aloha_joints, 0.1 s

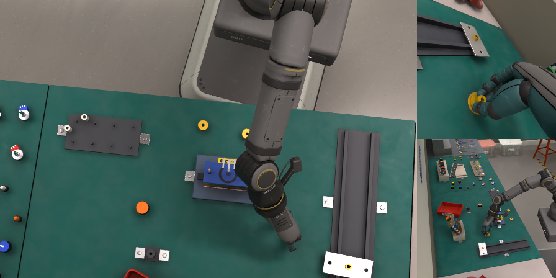R joints -25 36 -20 90 66 36 -76, 577 171 16, 0 11 -99, 77 64 7, 11, tips 13 28 105, 18 50 106, 4 53 105. Torso joints 429. Base. Camera 703 50 1344, -20 -6 -98, -27 96 -1
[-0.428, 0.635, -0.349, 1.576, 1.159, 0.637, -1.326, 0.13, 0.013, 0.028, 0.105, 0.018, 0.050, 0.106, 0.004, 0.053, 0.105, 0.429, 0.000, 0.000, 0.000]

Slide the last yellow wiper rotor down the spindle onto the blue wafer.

[-0.429, 0.626, -0.355, 1.573, 1.147, 0.649, -1.318, 0.00, 0.014, 0.035, 0.102, 0.018, 0.042, 0.103, 0.004, 0.050, 0.104, 0.429, 0.000, 0.000, 0.000]
